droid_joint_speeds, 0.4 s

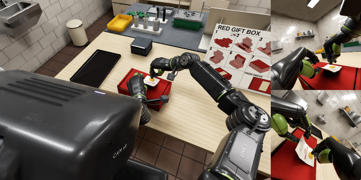R joints 79 26 -79 72 107 -47 -37, 586 5 961, 8 25 -96, 30 92 26, 0, tips 16 52 120, 25 51 125, 5 40 120, -10 43 56, -22 42 51. L joints 41 9 -66 112 -43 -106 87, 515 42 984, 75 7 -66, -54 -53 -66, 17, tips 15 -30 124, 23 -61 126, 6 -62 125, -10 -41 59, -22 -40 54. Torso joints 406. Base. Camera 23 -121 1549, 59 25 -77, 32 -94 -5

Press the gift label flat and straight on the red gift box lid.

[0.00, 0.00, 0.00, 0.00, 0.00, 0.00, 0.00, 1.00, 0.000, 0.000, 0.000, 0.000, 0.000, 0.000, 0.000, 0.000, 0.000, 0.000, 0.000, 0.000, 0.000, 0.000, 0.000, -0.10, 0.05, -0.07, -0.01, -0.07, 0.03, 0.11, 0.77, 0.000, 0.004, -0.001, 0.001, 0.005, 0.001, 0.000, 0.008, 0.000, 0.000, 0.001, 0.008, 0.000, 0.002, 0.008, 0.000, 0.000, 0.000, 0.000]
